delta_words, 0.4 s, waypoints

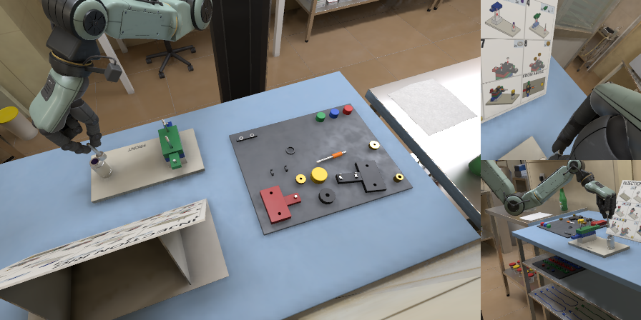R -352 436 322, 1 100 0, -76 0 -65, 0, tips 20 45 148, 22 68 150, 8 53 78, -13 51 69. Base. Camera 600, -4 85 53, 100 4 0

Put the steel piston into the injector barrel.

R left 41 down 18 away 8 tipleft 1 open 1t501506498i501493498m500499500r500500500 B500500500
